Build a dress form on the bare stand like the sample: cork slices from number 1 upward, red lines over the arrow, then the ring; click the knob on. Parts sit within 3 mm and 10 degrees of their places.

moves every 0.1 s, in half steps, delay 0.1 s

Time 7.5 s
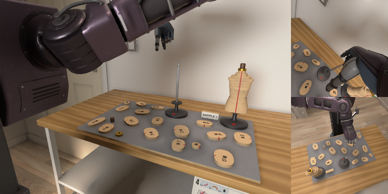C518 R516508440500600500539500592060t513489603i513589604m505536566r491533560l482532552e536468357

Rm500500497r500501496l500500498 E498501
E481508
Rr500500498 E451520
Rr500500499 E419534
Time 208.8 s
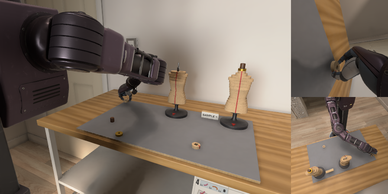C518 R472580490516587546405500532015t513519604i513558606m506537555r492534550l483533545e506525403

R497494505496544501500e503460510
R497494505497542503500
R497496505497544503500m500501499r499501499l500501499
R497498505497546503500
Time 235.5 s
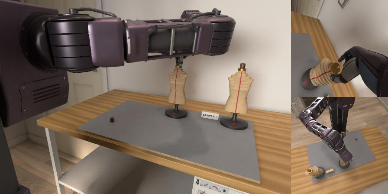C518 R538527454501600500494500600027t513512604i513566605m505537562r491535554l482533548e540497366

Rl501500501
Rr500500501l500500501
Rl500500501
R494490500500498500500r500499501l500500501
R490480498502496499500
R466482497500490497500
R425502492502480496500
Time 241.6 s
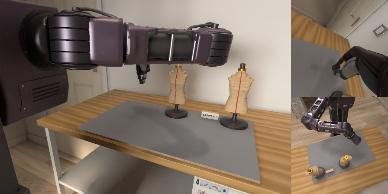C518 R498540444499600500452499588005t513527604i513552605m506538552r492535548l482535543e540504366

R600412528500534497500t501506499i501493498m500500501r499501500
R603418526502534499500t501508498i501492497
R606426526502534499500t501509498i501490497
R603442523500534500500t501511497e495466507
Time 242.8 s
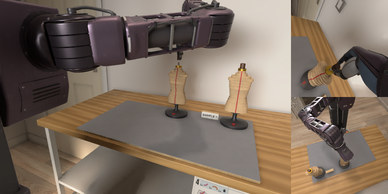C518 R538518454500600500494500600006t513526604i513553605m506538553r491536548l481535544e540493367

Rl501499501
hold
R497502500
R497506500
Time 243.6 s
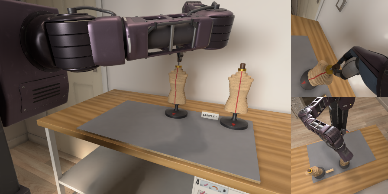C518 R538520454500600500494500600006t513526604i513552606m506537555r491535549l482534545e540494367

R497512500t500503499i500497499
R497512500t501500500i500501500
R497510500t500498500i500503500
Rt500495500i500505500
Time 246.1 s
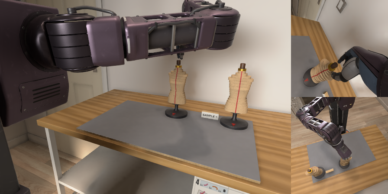C518 R537518449500600500494500600019t513517604i513562606m505537562r492534556l482533550e541494362

R497508497
R497508500
R497510500
R500510497
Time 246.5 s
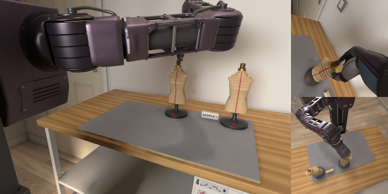C518 R537519448500600500494500600019t513517604i513562606m505537562r492534556l482533550e542494362

R502516499500500500500
R503520500i500499500
R504522499i499499500
R504522499
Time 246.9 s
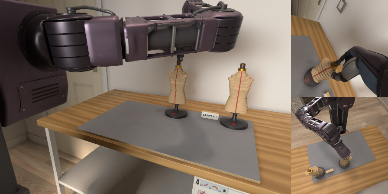C518 R537520448500600502494498600019t513517604i513562605m505537562r492534556l482533550e542495361

Ri499498500
hold
Ri500498500
hold
R503514500i500498500
R500506500
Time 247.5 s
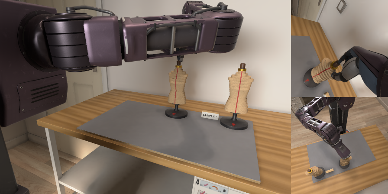C518 R537520448500600503493497600019t513517604i513562605m506537562r492534556l482533550e542496361

R499498498i500497500
R499490498
R499488498
Ri500499500
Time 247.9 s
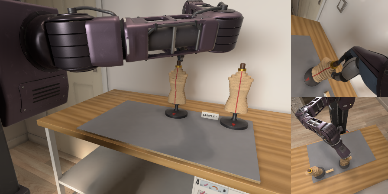C518 R538519448500600501494499600018t513517604i513560605m506537562r492534556l482533550e542495361

R496498498i500501500
R496502498
R499506498
R499506498i500501500
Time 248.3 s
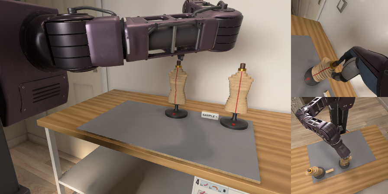C518 R538519448500600500494500600018t513517604i513560605m506537562r492534556l482533550e542495361

R500510500
R500512500
R502514499
R502518499
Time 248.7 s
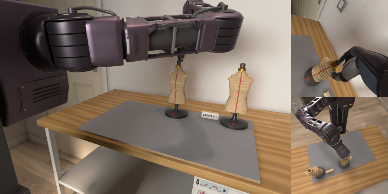C518 R538520448500600501494499600019t513517604i513560605m506537562r492534556l482533550e542495361

R503520500
hold
Ri500501501
hold
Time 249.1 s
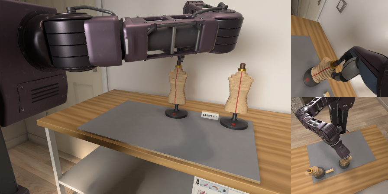C518 R538520448500600503494497600018t513517604i513560605m506537562r492534556l482533550e542496361

hold
R500510500
R497502500i500502501
R497496503
R495490507
R494488515i499501501e494486515
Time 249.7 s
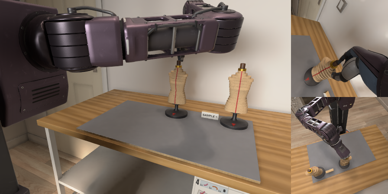C518 R538519448500600501494499600019t513517604i513561605m506537562r492534556l482533550e542495361

R494490524
R495500525i500499499
R495512519
R496520511
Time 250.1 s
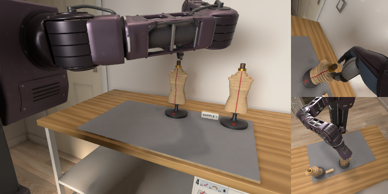C518 R537518452500600500494500600019t513517604i512562606m506537562r492534556l482533550e540494365

R497522503t500505500i500495500
R497518500i500496500
R497510500i500496500
R497504500t500504500i500496500
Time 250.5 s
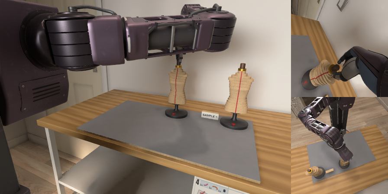C518 R537522453500600500494500600014t513521604i513558605m506537562r492534556l482533550e540495366

Ri500496500
Rt500504500i500496500
Rt500504500i500496500
Rt500504500i501496500
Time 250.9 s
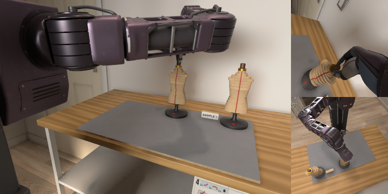C518 R537523453500600500494500600008t513524604i513554605m506537562r492534556l482533550e540496366

Rt500501499i500498499
Rt500506498i501494498m500500499r500500499
Rt501510497i502490497m500500497r500500497l501500498
Rt501511497i502489497
R496494498t501511497m500500497
R496492498t501511497m500500497r500500498l500500498
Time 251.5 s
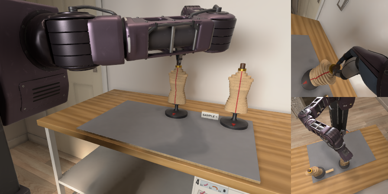C518 R537523453500600500494500600005t513526604i514552605m506537560r492534553l482533548e540496366

R496492498i501489496r500500498
R496492498m500500497r500500498l500500498
hold
Rm500500498r500500498l500501498
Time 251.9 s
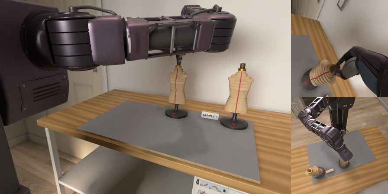C518 R537523453500600500494500600005t513526604i513552605m506537556r492534551l482533546e540495366

Rm500500498r500500498
Rt501509498i501492498
R497496500t500503499i500497499m500500501r500500501l500499501
R497500500t500499500i500501500
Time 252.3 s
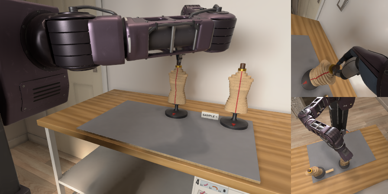C518 R537522453500600500494500600006t513526604i513552605m506537554r492534549l482534544e540495366

Rt500497500i500503500
Rt500495500i500505500
Rt500483500i500516500m500499502r500500502l500500501
R496498498t500480500i500520500m500500504l500500503
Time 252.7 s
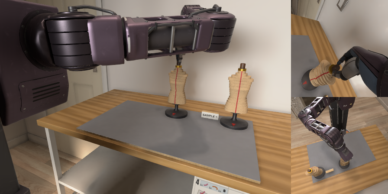C518 R537523453500600500494500600013t512521605i513556605m506537555r492534551l482533545e540495366

R497484497i500516500m500500505
R495464491m499500505r500500502l501500503
R492444465
R485438432r500500502e514466442
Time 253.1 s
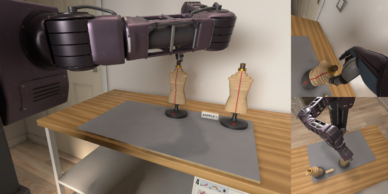C518 R537517452500600500494500600040t512503605i513575605m505536562r492533554l482533549e541493365

R479450397l500500501e521474407
R476472379r500500501e519488390
R479488382
R482496395
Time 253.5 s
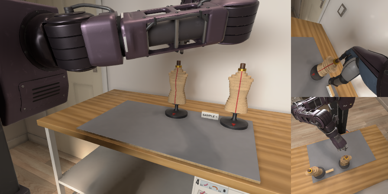C518 R533511431501600501494499600040t513503605i513575605m505536562r492533555l482533550e544491346

R485496426
R489498452
R492500478
R495500491
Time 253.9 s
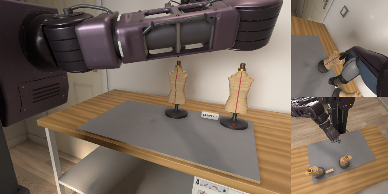C518 R532510420500600501494499600040t513503605i513575605m505536562r492533555l482533550e544492336

hold
hold
hold
hold
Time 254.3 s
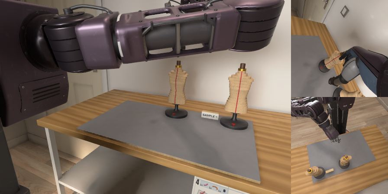C518 R531510420500600500494500600040t513503605i513575605m505536562r492533555l482533550e544492336

hold
R498500501
hold
hold
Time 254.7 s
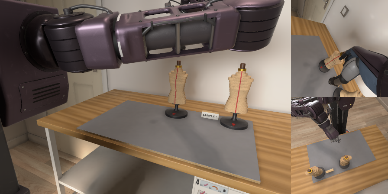C518 R532510420500600500494500600040t513503605i513575605m505536562r492533555l482533550e544492336

hold
hold
hold
hold
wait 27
done
